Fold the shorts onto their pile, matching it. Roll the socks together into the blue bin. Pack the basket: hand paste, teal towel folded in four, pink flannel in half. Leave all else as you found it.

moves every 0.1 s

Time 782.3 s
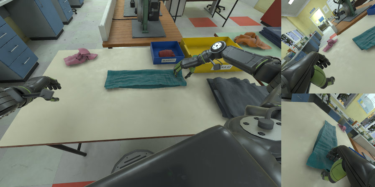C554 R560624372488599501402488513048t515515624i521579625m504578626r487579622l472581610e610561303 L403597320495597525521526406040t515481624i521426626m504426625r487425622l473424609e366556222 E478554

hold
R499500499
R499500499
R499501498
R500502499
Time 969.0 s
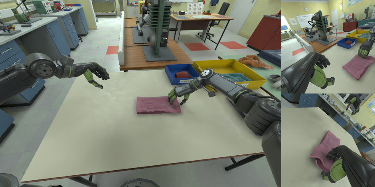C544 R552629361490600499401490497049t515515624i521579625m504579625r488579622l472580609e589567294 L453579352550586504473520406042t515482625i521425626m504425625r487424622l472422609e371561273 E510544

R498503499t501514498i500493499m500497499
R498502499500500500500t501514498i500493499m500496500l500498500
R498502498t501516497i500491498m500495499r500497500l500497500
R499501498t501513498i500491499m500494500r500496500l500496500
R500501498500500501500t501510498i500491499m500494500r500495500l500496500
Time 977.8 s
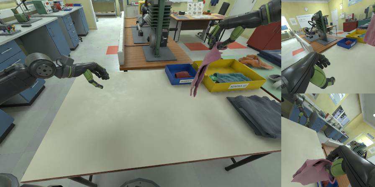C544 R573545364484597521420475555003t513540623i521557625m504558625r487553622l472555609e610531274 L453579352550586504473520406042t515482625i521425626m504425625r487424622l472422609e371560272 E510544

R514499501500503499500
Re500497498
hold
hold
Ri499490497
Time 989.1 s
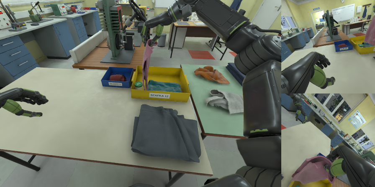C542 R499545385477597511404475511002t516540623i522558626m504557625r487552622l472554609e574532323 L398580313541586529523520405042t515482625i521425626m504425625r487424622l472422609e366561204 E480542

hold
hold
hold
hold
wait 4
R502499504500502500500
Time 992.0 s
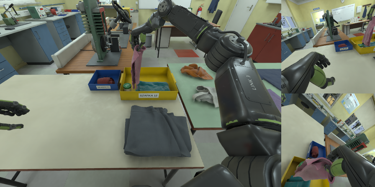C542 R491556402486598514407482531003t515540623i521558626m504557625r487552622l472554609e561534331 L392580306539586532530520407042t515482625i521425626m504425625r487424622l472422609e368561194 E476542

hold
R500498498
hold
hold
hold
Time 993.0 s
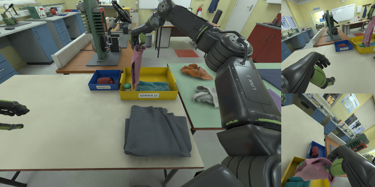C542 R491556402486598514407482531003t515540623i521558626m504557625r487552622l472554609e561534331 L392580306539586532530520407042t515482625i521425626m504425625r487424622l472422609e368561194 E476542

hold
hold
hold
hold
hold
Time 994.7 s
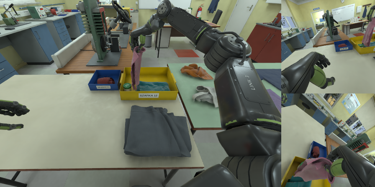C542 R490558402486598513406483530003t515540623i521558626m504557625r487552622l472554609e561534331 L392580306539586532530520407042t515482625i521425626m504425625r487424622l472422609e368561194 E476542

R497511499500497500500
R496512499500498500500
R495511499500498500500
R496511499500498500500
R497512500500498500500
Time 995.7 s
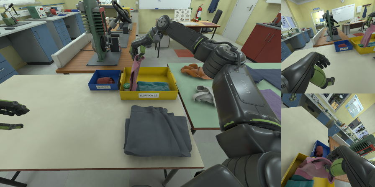C542 R491570402483598513404481521003t515540623i521558626m504557625r487552622l472554609e562541332 L392580306539586532530520407042t515482625i521425626m504425625r487424622l472422609e368561194 E476542

R520504500
R520505500501499502500
R517505499501498503500e514504496
R517507499501498503500
R516507499502499503500
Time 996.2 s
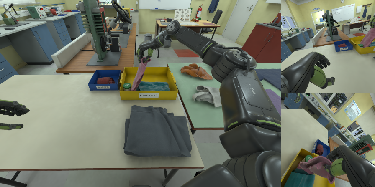C542 R500574402479597515405476518002t515540623i522558626m504557625r487552622l472554609e570544330 L392580306539586532530520407042t515482625i521425626m504425625r487424622l472422609e368561194 E476542

R516509499502499503500
R515509500501499503500
R515510499501498503500
R515510499501498503500
R515510499501498502500
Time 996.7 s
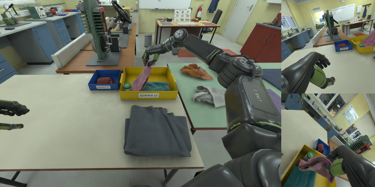C542 R508580402473595516406470515002t515540623i522558626m504558625r487552622l472554609e577550328 L392580306539586532530520407042t515482625i521425626m504425625r487424622l472422609e368561194 E476542

R515510500501498502500
R514510500501498503500
R513511499501499503500
R513511499501499502500
R513511499501498502500
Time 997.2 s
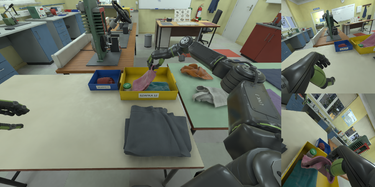C542 R515586403468593517407466511002t516540623i522558626m504558626r487552622l472554609e581554326 L392580306539586532530520407042t515482625i521425626m504425625r487424622l472422609e368561194 E476542

R513511499
R512511499501499501500
R512511499501499501500
R512511500501499502500
R512510500
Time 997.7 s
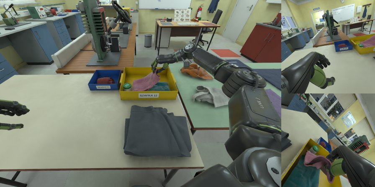C542 R521593403465592518407463509002t516540623i522558626m504558626r487552622l472554609e584558325 L392580306539586532530520407042t515482625i521425626m504425625r487424622l472422609e368561194 E476542

R512511499501499501500
R511510499
R510510499500499500500e500502500
R510510499500499499500e499500502
R510509500500499499500
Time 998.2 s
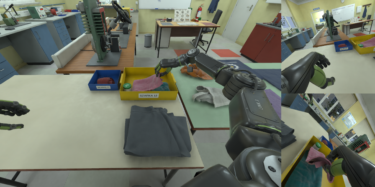C542 R527599403465592518407463507002t516540623i522558626m504558626r487552622l472554609e585561324 L392580306539586532530520407042t515482625i521425626m504425625r487424622l472422609e368561194 E476542

R510509499500499499500
R509508499500499499500
R509509499500499499500
R508508499500499499500
R508508499500499499500
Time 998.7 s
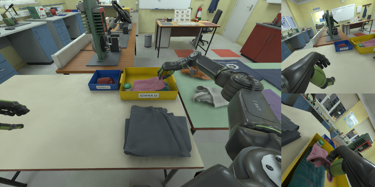C542 R532605403466593517406465505002t516540623i522558626m504558626r487552622l472554609e584562324 L392580306539586532530520407042t515482625i521425626m504425625r487424622l472422609e368561194 E476542

R507507499500499499500
R504503499
R502500499
hold
hold
hold
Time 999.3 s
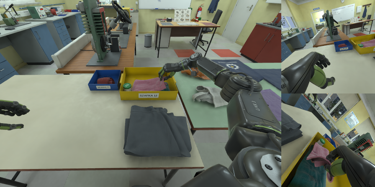C542 R534606403467593517406466505002t516540623i522558626m504558626r487552622l472554609e584563324 L392580306539586532530520407042t515482625i521425626m504425625r487424622l472422609e368561194 E476542

R501500500
R502502500500499500500
R503504499
R503504499500499499500
R503504499
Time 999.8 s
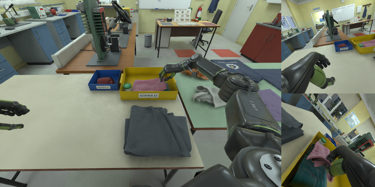C542 R535609403467593516406466504002t516540623i522558626m504558626r487552622l472554609e583564325 L392580306539586532530520407042t515482625i521425626m504425625r487424622l472422609e368561194 E476542

R502504499
R502504500
R502504500500499500500
R503504499500499499500
R503504499
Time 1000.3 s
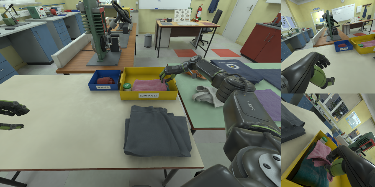C542 R536612403468593515406467503002t516540623i522558626m504558626r487552622l472554609e581565326 L392580306539586532530520407042t515482625i521425626m504425625r487424622l472422609e368561194 E476542

R502504499
R502504499499500499500
R502504499
R502504500500499499500
R501504499500499499500
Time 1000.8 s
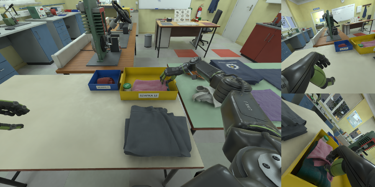C542 R537614403469594514405469502002t516540623i522558626m504558625r487552622l472554609e579566326 L392580306539586532530520407042t515482625i521425626m504425625r487424622l472422609e368561194 E476542

R501504499
R502504499500500498500
R502504499
R501504500499500499500
R501505500499500499500
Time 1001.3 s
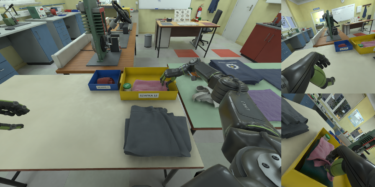C542 R538618404471595513404471502002t516540623i522558626m504557625r487552622l472554609e578567327 L392580306539586532530520407042t515482625i521425626m504425625r487424622l472422609e368561194 E476542

R501504499
R501504499500500498500
R501502499
R500500499
hold
hold
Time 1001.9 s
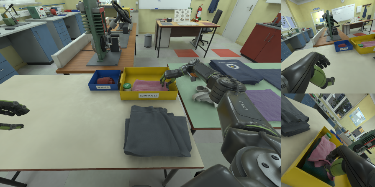C542 R539619404473595513404473502002t516540623i522558626m504557625r487552622l472554609e577568327 L392580306539586532530520407042t515482625i521425626m504425625r487424622l472422609e368561194 E476542

hold
hold
hold
R499499499
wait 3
R500499499499500497500t501513495i499490496r500501500l500501500
R500499499499500494500t500504498i499496498m500500499r500505500l500505500
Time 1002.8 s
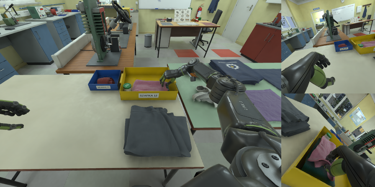C542 R538620404475596513403474503002t516540623i521558626m504557625r487552622l472554609e576568328 L392580306539586532530520407042t515482625i521425626m504425625r487424622l472422609e368561194 E476542

R500498499499500492500t499495501i499502500m500503500r500508500l501506500
R501499499499500492500t499491501i500505500m500506500r500511500l500509500
R500499499500500493500t499489501i500506500m500507500r500509500l500507500
R500499499500500493500t500491501i500506500r500506500l500508500
R501499499499500493500t500494500m500504500r500505500l500507500
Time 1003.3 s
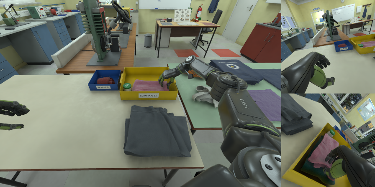C542 R539620404488599512401488503020t515529624i521564625m504565625r487564622l473564609e576565328 L392580306539586532530520407042t515482625i521425626m504425625r487424622l472422609e368561194 E476542

R500499499499500494500t500495500i500505500m500504500r500505500l500507500
R500499499499500495500t500497500
R501499499499500495500t500496500i500505500m500505500r500505500l500505500
R501499499499500495500
R501499499500500496500t500495500i500505500m500505500r500505500l500505500
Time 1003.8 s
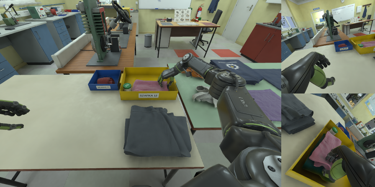C542 R540620404499600509400498503032t515524624i521571626m504571625r487571622l473573609e574563329 L392580306539586532530520407042t515482625i521425626m504425625r487424622l472422609e368561194 E476542

R501498500500500497500i500503500
R502498500499500497500t500495500i500505500m500505500r500505500l500505500
R501498499i500503500
R501498499500500499500
R502496499500500499500
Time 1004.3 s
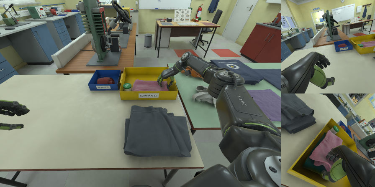C542 R541620404503600509400503503043t514518624i521576626m504576625r487577622l472579609e573562330 L392580306539586532530520407042t515482625i521425626m504425625r487424622l472422609e368561194 E476542

R502493499
R502490499
R503487498
R504484497
R506481497
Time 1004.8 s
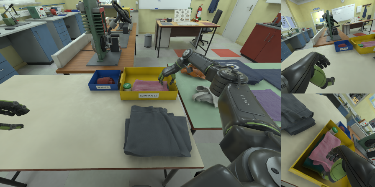C542 R542614403504600509400503503043t514518624i521576626m504577625r487577622l472579609e575559329 L392580306539586532530520407042t515482625i521425626m504425625r487424622l472422609e368561194 E476542

R506477496
R506474494
R505471493
R503472493
R501483495
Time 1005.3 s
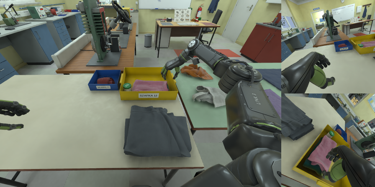C542 R545601401504600509400503503043t514518624i521576626m504577625r487577622l472579609e580554327 L392580306539586532530520407042t515482625i521425626m504425625r487424622l472422609e368561194 E476542

hold
R500499499
hold
R500497498t501494500i500505500m500505500r500505500l500505500
R499487495500503502500t501491500i500508500m500508500r500508500l500507500
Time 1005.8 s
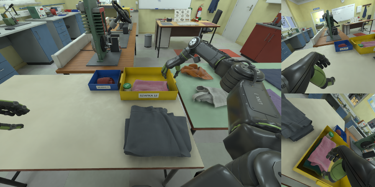C542 R544600401503600508400503503045t515517624i521577626m504577625r487578622l472580609e581553327 L392580306539586531530520407042t515482625i521425626m504425625r487424622l472422609e368561194 E476542

R498476492499506504500
R497470490499508505500t500496500l500504500e516489491
R496470488499508505500t500496500i500504500m500504500r500504500l500504500
R494472486499509505500t500492500i500508500m500508500r500508500l500508498
R493474484498511505500l500506498
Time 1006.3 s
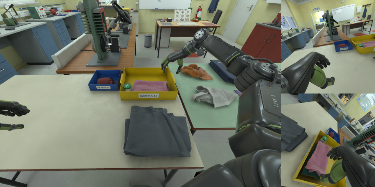C542 R542586395496600507402495517065t515507624i521587626m503587625r487588622l472590609e590550321 L392580306539586532530520407042t515482625i521425626m504425625r487424622l472422609e368561194 E476542

R492475482498514505500
R490476480497516504500
R488477477497517503500
R486478475497517503500
R485480473496517503500
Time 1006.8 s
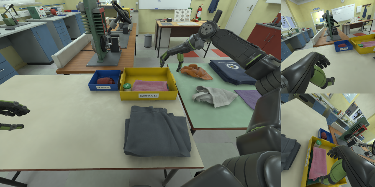C542 R536574385491600504411490545075t515502624i521592626m503592625r487592622l473591609e600548313 L392580306539586532530520407042t515482625i521425626m504425625r487424622l472422609e368561194 E476542

R484481472496517503500
R484483472496517503500
R485484472496518503500t500497500i500503500m501502500r500503500l499505498
R485486472496518504500
R485487472497516504500t500498500
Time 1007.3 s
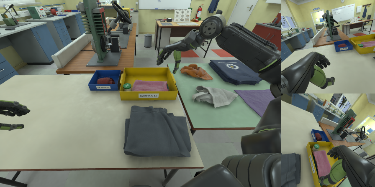C542 R527565370486599502431489572079t515500624i521594626m504593625r487594622l473592608e605547307 L392580306539586532530520407042t515482625i521425626m504425625r487424622l472422609e368561195 E476542

R487489473497516504500m500501500
R487489473496516504500l500503499
R487491474496515504500e500492498
R487492475496513503500
R488493476497513503500
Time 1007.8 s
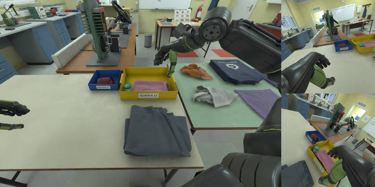C542 R520560356480598501455490589080t515499624i521594626m504594625r487595622l472595607e606544306 L392580306539586531530520407042t515482625i521425626m504425625r487424622l472422609e368561195 E476542

R489495478497512503500
R494497487498507502500
hold
hold
hold
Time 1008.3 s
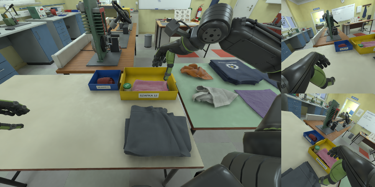C542 R517558350477597501465491593080t515499624i521594626m504594625r487595622l472596607e605542307 L392580306539586532530520407042t515482625i521425626m504425625r487424622l472422609e368561195 E476542

hold
R500499499
hold
hold
hold
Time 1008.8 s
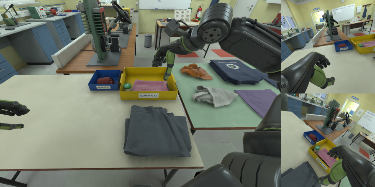C542 R517558350477597501465491593080t515499624i521594626m504594625r487595622l472596607e605542307 L392580306539586532530520407042t515482625i521425626m504425625r487424622l472422609e368561195 E476542

hold
hold
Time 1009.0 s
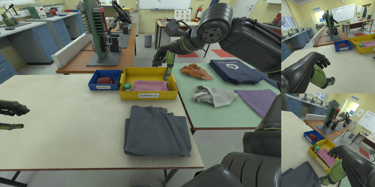C542 R517558350477597501465491593080t515499624i521594626m504594625r487595622l472596607e605542307 L392580306539586532530520407042t515482625i521425626m504425625r487424622l472422609e368561195 E476542

hold
hold
hold
hold
hold
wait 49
done
